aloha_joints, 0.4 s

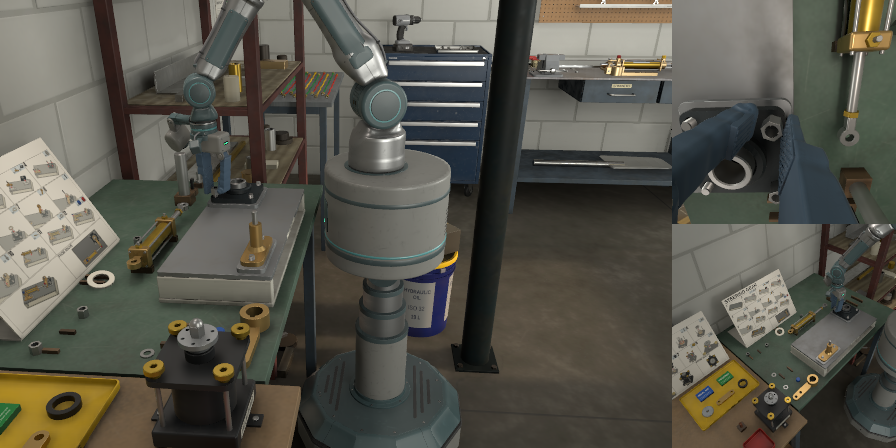R joints -21 26 122 0 33 127, 446 158 934, -2 0 -100, 96 -28 -2, 28. Torso joints 207. Base. Camera -32 1458 1441, 11 -91 -41, -99 -12 0
[-0.363, 0.455, 2.128, 0.003, 0.574, 2.217, 0.31, 0.207, 0.000, 0.000, 0.000]

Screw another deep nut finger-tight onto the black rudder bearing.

[-0.390, 0.451, 2.124, -0.001, 0.581, 1.309, 0.31, 0.207, 0.000, 0.000, 0.000]
